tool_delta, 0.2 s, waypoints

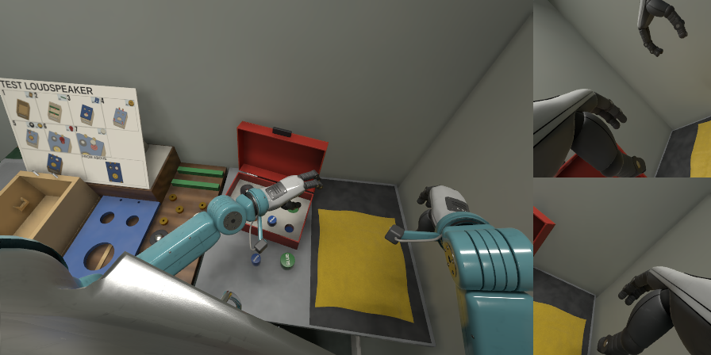R 312 436 229, 12 97 22, 48 -25 84, 65, tips 15 7 124, 21 87 126, 4 87 125. L 104 514 336, 59 73 36, -63 69 -36, 59, tips 15 -9 124, 22 -84 126, 4 -84 126. Base. Head 24 53. Camera 719, 0 79 61, 100 0 0

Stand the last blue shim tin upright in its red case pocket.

R500500500501500500501t500500500i500501499 L534633488440505493499t500498500i500500500m500500500 B500500500 E500500
